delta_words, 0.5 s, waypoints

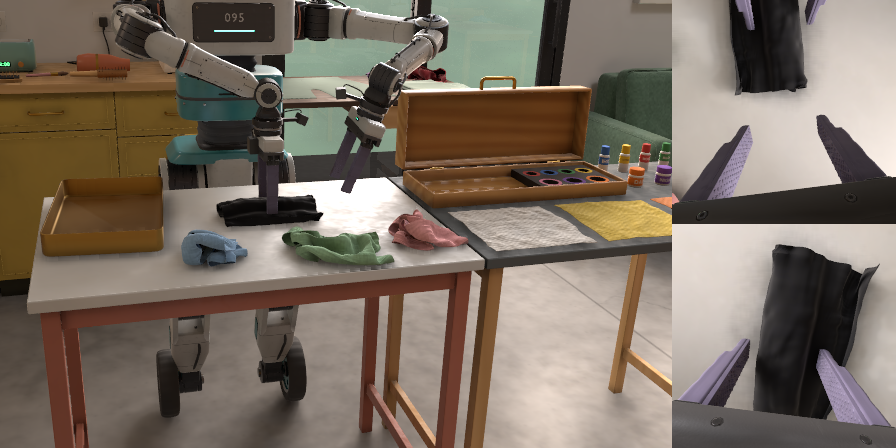R -143 590 1729, 0 100 0, 29 0 -96, 82. L 30 538 1760, -35 94 0, -30 -11 95, 79. Base. Camera 618, 1 35 94, 100 -3 0

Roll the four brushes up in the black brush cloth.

R down 12 tipaway 0 L left 8 down 8 away 10 ccw 1 tipleft 12 open 21 B500500500
